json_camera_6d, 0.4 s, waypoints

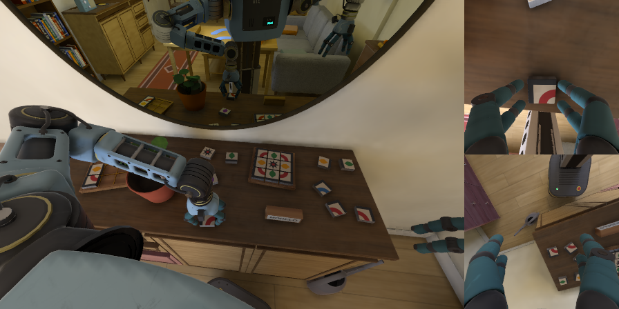R 411 177 317, 0 64 77, -90 -34 29, 112, tips 19 -66 131, 19 66 131, -19 66 131, -19 -66 131. L -79 193 567, 0 64 77, 100 0 1, 50, tips 19 32 131, 19 -34 131, -19 -34 131, -19 34 131. Base. Head 26 50. Camera 588, 0 -64 -77
{"right": {"position": [0.411, 0.177, 0.317], "rotation": [-0.444, 0.685, -0.577, -0.896, -0.340, 0.285], "gripper": 0.112, "thumb": [0.019, -0.066, 0.131], "index": [0.019, 0.066, 0.131], "middle": [-0.019, 0.066, 0.131], "ring": [-0.019, -0.066, 0.131]}, "left": {"position": [-0.079, 0.193, 0.567], "rotation": [-0.007, -0.769, 0.639, 1.000, -0.004, 0.006], "gripper": 0.050, "thumb": [0.019, 0.032, 0.131], "index": [0.019, -0.034, 0.131], "middle": [-0.019, -0.034, 0.131], "ring": [-0.019, 0.034, 0.131]}, "base": [0.000, 0.000, 0.000], "head": [0.460, 0.871]}

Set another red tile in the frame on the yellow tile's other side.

{"right": {"position": [0.410, 0.177, 0.317], "rotation": [-0.444, 0.686, -0.576, -0.896, -0.340, 0.285], "gripper": 0.112, "thumb": [0.019, -0.066, 0.131], "index": [0.019, 0.066, 0.131], "middle": [-0.019, 0.066, 0.131], "ring": [-0.019, -0.066, 0.131]}, "left": {"position": [-0.079, 0.200, 0.575], "rotation": [-0.006, -0.769, 0.639, 1.000, -0.004, 0.004], "gripper": 0.030, "thumb": [0.019, 0.028, 0.130], "index": [0.019, -0.030, 0.130], "middle": [-0.019, -0.029, 0.130], "ring": [-0.019, 0.025, 0.131]}, "base": [0.000, 0.000, 0.000], "head": [0.459, 0.871]}
